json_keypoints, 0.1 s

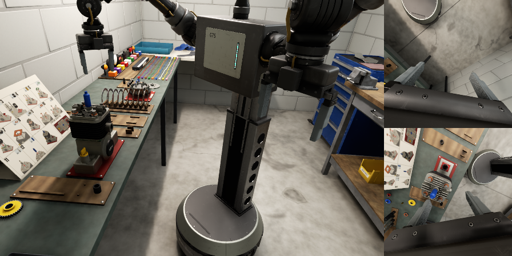R 575 -189 1190, 0 0 -100, -99 10 0, 83. L 439 485 1227, 0 0 -100, 0 100 0, 110. Base. Camera 866 689 1442, -57 -66 -49, -77 63 5
{"right": {"points": [574.2, -189.5, 1310.0, 625.6, -194.5, 1190.2, 523.5, -183.8, 1189.9]}, "left": {"points": [439.1, 484.8, 1346.9, 439.1, 549.8, 1226.9, 439.1, 419.8, 1226.9]}, "base": [0.0, 0.0, 0.000]}

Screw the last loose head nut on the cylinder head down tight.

{"right": {"points": [542.0, -219.6, 1316.2, 599.1, -198.4, 1195.9, 483.7, -241.7, 1196.6]}, "left": {"points": [439.3, 485.5, 1346.2, 439.3, 550.5, 1226.2, 439.3, 420.5, 1226.2]}, "base": [0.2, 0.0, 0.000]}
